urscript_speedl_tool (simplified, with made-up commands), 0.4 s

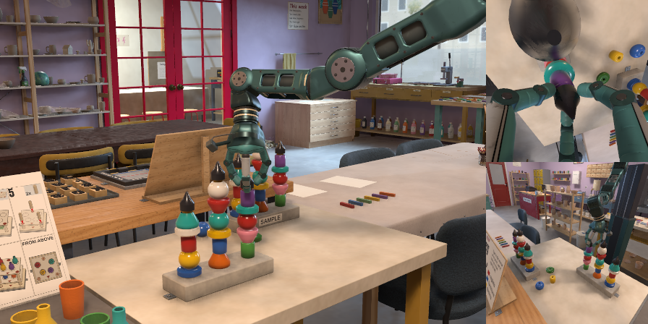R 7 315 1377, 1 97 26, 5 -26 96, 34, tips 0 -26 151, 22 12 152, -22 13 152. Base. Camera 549, 0 19 98, 100 1 0

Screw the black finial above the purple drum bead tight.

speedl(in_tool([-0.001, 0.001, -0.001, -0.01, 0.55, -2.00]), a=5)
rq_move(187)
set_thumb([0.000, -0.001, 0.003])
set_index([0.002, 0.003, 0.000])
set_middle([-0.003, 0.001, 0.000])
set_base([0.000, 0.000, 0.000])
